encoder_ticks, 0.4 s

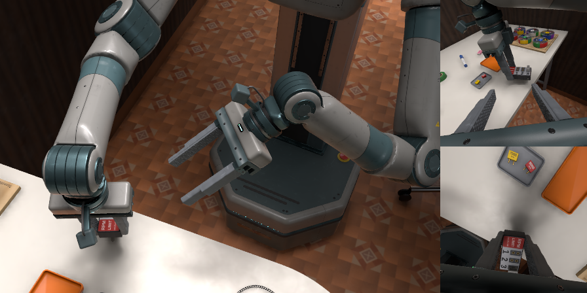R joints 78 2 -58 33 56 -105 -3, 777 -129 66, -14 -8 -99, 48 -88 0, 45. L joints 43 18 -40 118 -143 78 16, 663 -25 153, 58 -57 -57, -70 -71 0, 80. Torso joints 668. Camera 1058 252 868, -55 -28 -79, -45 89 0
2931,2076,1392,2427,2684,853,2012,45,2538,2256,1593,3386,422,2936,2227,80,668

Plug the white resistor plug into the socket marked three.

2940,2082,1327,2469,2720,861,1834,35,2542,2255,1594,3387,424,2941,2228,80,665
